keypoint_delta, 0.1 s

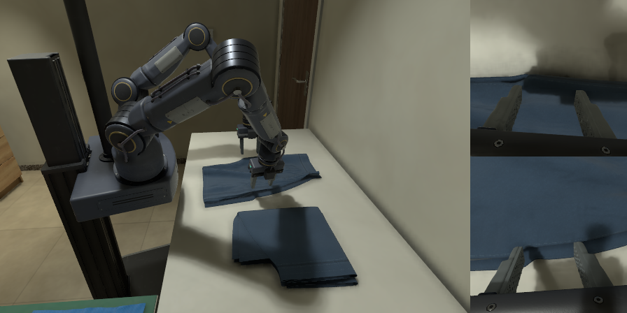R 89 531 802, -10 94 33, 96 0 27, 56. L 60 524 1053, 0 100 0, 99 0 12, 60. Base. Camera 1364, -1 46 89, 100 1 0

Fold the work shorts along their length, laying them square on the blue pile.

R500504500 L500505500500499500500499500 B500500500
